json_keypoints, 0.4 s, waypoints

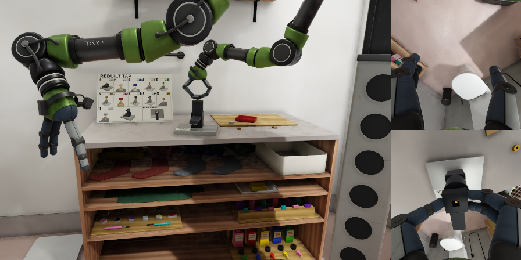R 633 -195 169, -1 1 -100, -90 -44 1, 35, tips 0 -27 129, 12 25 130, -12 26 130. L 443 593 129, 0 0 -100, -100 0 0, 126, tips 0 75 145, 12 -74 147, -12 -74 147. Base. Camera -142 906 344, 56 -79 -24, -81 -58 1
{"right": {"points": [634.0, -196.8, 288.5, 657.3, -183.3, 168.4, 607.8, -207.4, 168.7], "thumb": [0.0, -26.6, 128.9], "index": [11.5, 25.4, 130.1], "middle": [-11.5, 25.8, 130.0]}, "left": {"points": [443.0, 593.4, 248.9, 369.7, 593.2, 129.0, 515.8, 593.2, 128.8], "thumb": [0.0, 75.2, 145.4], "index": [11.5, -74.1, 146.5], "middle": [-11.5, -74.1, 146.5]}, "base": [0.0, 0.0, 0.000]}

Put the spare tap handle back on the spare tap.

{"right": {"points": [633.1, -197.0, 284.4, 649.7, -186.8, 164.3, 613.6, -204.4, 164.6], "thumb": [0.0, -18.9, 125.5], "index": [11.5, 19.1, 128.1], "middle": [-11.5, 19.5, 128.2]}, "left": {"points": [442.9, 593.4, 248.9, 369.7, 593.1, 129.0, 515.8, 593.1, 128.7]}, "base": [-0.1, 0.1, 0.000]}
